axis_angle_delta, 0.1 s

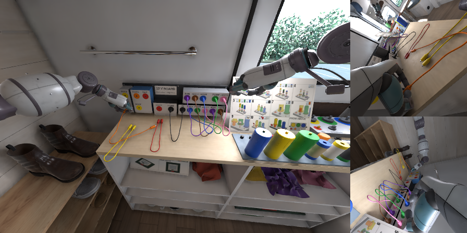R 708 -280 253, 64 -6 -77, 9 100 -1, 14, tips 24 34 133, 26 82 136, 9 54 93. L 887 313 49, 42 -3 -91, 8 100 0, 1, tips 24 -43 133, 27 -72 135, 9 -56 78. Base. Head 0 35. Camera 263 0 455, 81 0 -58, 0 -100 0

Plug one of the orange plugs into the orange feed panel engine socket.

right gripper: 1.4; thumb: 0.0 0.0 0.1; index: 0.0 0.0 0.0; middle: 0.0 0.0 0.0
left position: 0.6 0.0 0.0; gripper: 0.0; thumb: 0.1 -0.7 -0.3; index: 0.1 0.7 -0.4; middle: 0.0 0.0 0.0
